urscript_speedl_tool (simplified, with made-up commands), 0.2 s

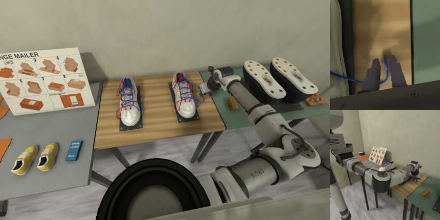R 223 594 557, -12 92 38, 94 -2 33, 18. Base. Head -9 54. Camera 619, 0 80 59, 100 0 0

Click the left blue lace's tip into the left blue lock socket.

speedl(in_tool([-0.031, 0.001, -0.010, 0.02, 1.00, -0.02]), a=5)
rq_move(213)
set_base([0.000, 0.000, 0.00])
set_head([0.00, 0.00])
